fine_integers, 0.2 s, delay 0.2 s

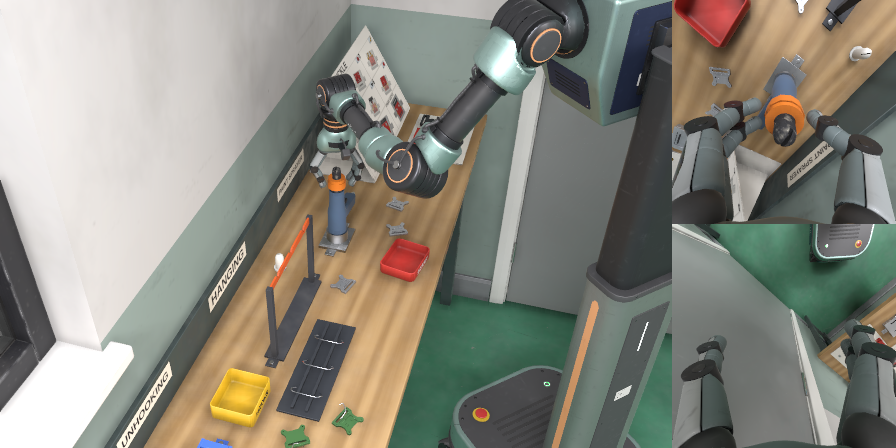R 408 -457 413, 0 0 -100, 0 100 0, 126, tips 0 -75 146, 12 74 147, -12 74 147. L 441 419 185, 0 0 -100, 24 97 0, 50, tips 0 34 146, 12 -33 146, -12 -33 146. Base. Camera -872 1089 1233, 70 -35 -63, -46 -89 -1
40840,-45687,41325,2,-31395,-13,12610,0,-7489,14558,1151,7363,14674,-1152,7363,14674,44149,41931,18452,3739,31189,4,4973,0,3424,14551,1151,-3255,14634,-1152,-3264,14634,0,0,0

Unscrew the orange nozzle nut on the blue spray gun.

40818,-45682,41338,2,-31407,-8,12610,0,-7487,14559,1151,7361,14675,-1152,7360,14675,44108,41970,18409,3068,31276,17,2298,0,2419,14391,1152,-2413,14638,-1152,-2421,14639,-3,-4,-3
